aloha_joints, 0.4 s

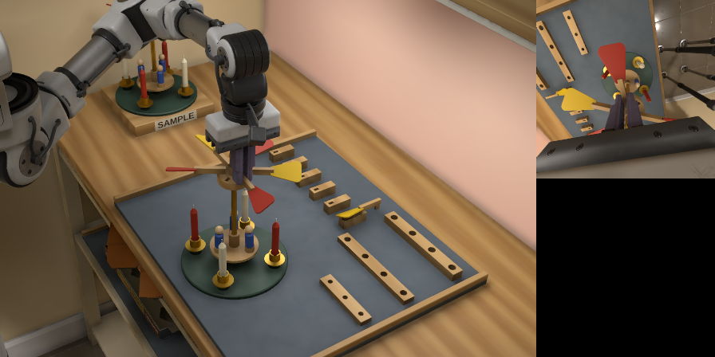R joints -31 106 69 119 -114 -100 -1, 563 -204 234, 0 1 -100, -100 4 1, 7. Torso joints 653. Base. Camera 69 -1061 973, 43 67 -60, 85 -52 2
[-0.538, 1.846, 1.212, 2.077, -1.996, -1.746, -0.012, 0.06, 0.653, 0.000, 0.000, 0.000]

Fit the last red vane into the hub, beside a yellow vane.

[-0.540, 1.840, 1.229, 2.084, -1.983, -1.733, -0.047, 0.00, 0.653, 0.000, 0.000, 0.000]
